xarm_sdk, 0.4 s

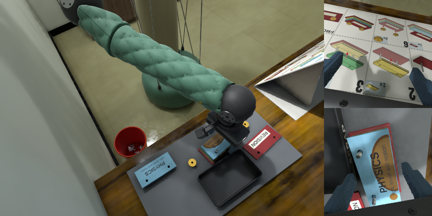R 865 -304 52, 0 0 -100, -99 -14 0, 75. L 806 194 246, 0 0 -100, 0 100 0, 110. Base. Camera 1020 -542 654, -51 20 -84, 50 86 -10
right.set_servo_cartesian([864.6, -304.2, 51.7, 180.0, 0.0, -82.0])
right.set_gripper_position(580)
left.set_servo_cartesian([806.2, 193.6, 245.6, 179.9, -0.1, -180.0])
left.set_gripper_position(850)
base.move(0.0, 0.0, 0.0)

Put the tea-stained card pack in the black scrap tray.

right.set_servo_cartesian([864.7, -304.3, 50.3, 179.9, 0.0, -82.0])
right.set_gripper_position(387)
left.set_servo_cartesian([806.3, 193.5, 245.6, 180.0, -0.2, -180.0])
